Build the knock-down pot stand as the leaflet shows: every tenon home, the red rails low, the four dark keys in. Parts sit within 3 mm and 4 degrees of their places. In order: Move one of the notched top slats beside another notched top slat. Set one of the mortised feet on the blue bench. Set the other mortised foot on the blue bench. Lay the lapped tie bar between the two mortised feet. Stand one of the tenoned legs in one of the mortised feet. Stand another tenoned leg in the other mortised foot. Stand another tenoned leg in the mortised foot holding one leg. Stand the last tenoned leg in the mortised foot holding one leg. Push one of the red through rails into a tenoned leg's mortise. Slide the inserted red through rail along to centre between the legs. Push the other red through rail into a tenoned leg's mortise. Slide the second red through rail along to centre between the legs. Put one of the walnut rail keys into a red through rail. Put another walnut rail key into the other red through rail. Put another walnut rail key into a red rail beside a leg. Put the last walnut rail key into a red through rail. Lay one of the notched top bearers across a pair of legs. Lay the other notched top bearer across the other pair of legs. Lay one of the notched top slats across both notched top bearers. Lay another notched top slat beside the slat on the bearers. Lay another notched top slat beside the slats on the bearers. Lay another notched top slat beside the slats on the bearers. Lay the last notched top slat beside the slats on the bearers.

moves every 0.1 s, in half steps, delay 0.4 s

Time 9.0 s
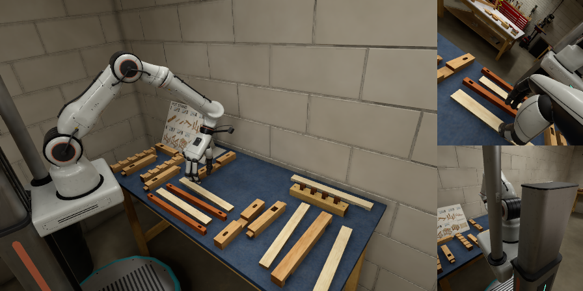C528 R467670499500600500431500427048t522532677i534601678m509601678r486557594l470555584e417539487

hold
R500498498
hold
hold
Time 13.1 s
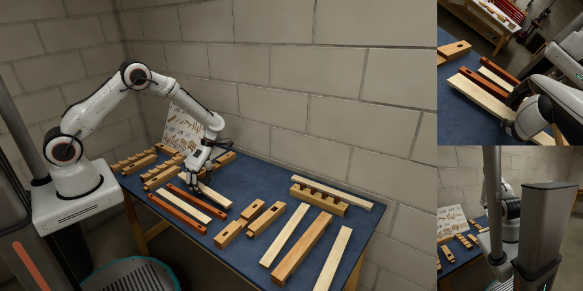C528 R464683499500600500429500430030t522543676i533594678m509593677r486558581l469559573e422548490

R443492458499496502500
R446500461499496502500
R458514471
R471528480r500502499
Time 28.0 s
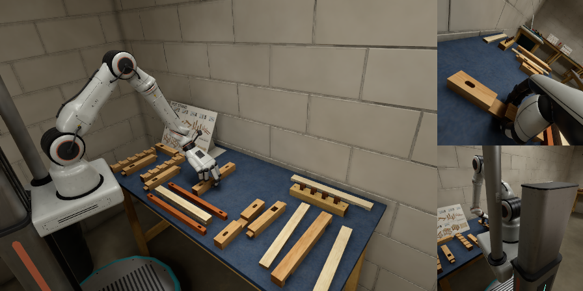C528 R473693519504600502574498432038t521537676i533597678m509596677r486559580l469560572e406539501

Rt500492500r500499506l502495506
Rt500495501r500499504l501497506
Ri501501500r500500503l501498504
Rl501500503
Rr500500503l501500502
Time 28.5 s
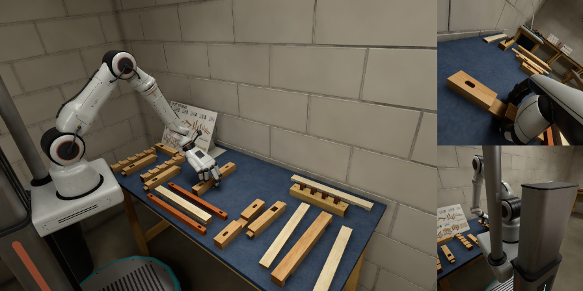C528 R473693519504600502574498432050t521531676i533602678m509602677r486558583l469559576e406539501

Rt500499501r500500503l500501502
R500498498t500496500i500503500m500503500r500500503
R500480498500500500500t500490500i500508500m500508500r500500503
R500456498t500489500
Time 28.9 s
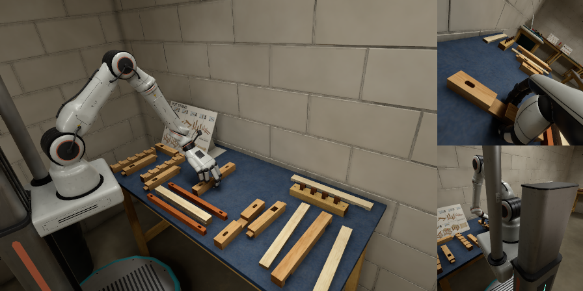C528 R473693519504600502574499432054t521528676i534603678m509603677r486557589l470555583e406539501

R506438482t500496500
R515438458499500502500t500502500
R525448432
R530464417499502502500
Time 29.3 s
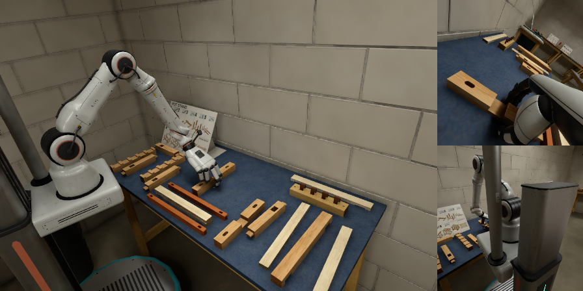C528 R473692519504600502574499432062t521524677i534607678m509607677r486557593l470556585e406538501

R533474406499502502500
R535478405499500502500
R531480404499500502500
R530482402
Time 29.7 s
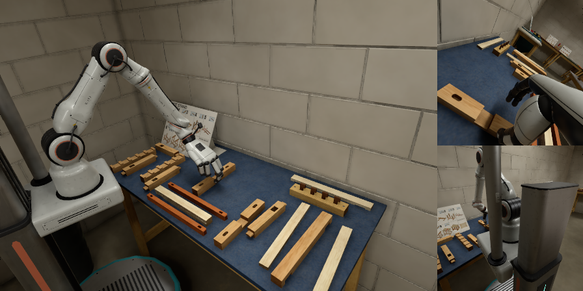C528 R476679511503600502574499432069t521521677i534611678m509611677r486557594l470556585e402529492

R530484400498502500500
R529488403
R530488402498500499500
R527488403498500499500
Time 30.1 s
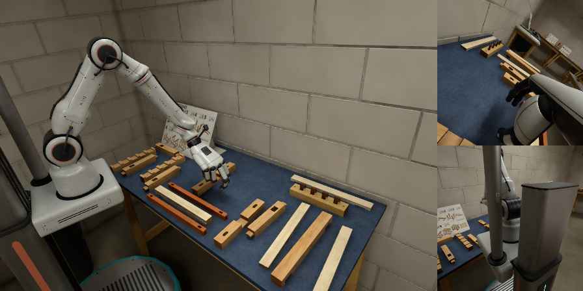C528 R483675491500600502574501432068t521521677i534611678m509611677r486557594l470556585e404525480

R525490406
R522494411498500499500
R522500417
R518506428
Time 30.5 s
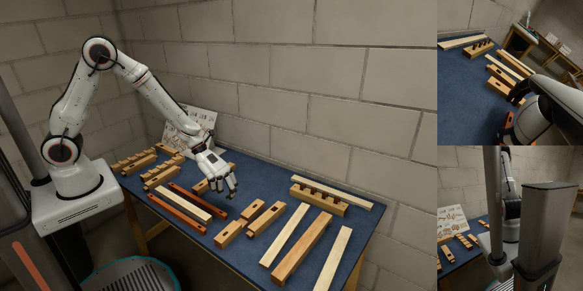C528 R490672470499600502573502432068t521521677i534611678m509611677r486557594l470556585e406523469

R512520448
R507534468
R503540487
R500538498
